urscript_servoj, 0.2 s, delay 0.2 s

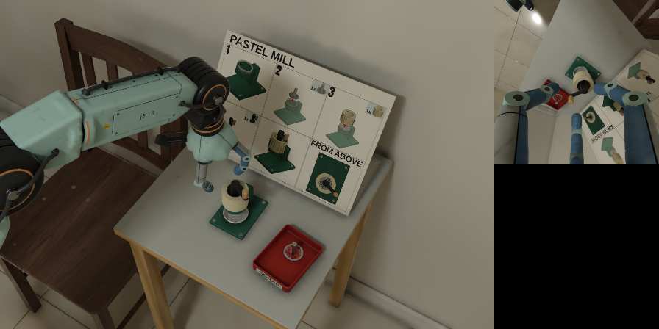R joints 1 22 74 0 67 -22, 566 -7 214, 10 -1 -100, 93 37 9, 60, tips 0 -38 147, 33 19 146, -33 19 146. Torso joints 155. Base. Camera 136 -567 1128, 42 46 -79, 74 -67 0
servoj([0.0107, 0.3879, 1.2936, -0.0047, 1.1651, -0.3868])
rq_move(147)
set_thumb([0.000, -0.038, 0.147])
set_index([0.033, 0.019, 0.146])
set_middle([-0.033, 0.019, 0.146])
set_torso([0.155])
set_base([0.000, 0.000, 0.0000])

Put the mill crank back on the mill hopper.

servoj([0.0129, 0.1609, 1.5970, -0.0006, 0.9626, -0.3903])
rq_move(146)
set_middle([-0.033, 0.020, 0.146])
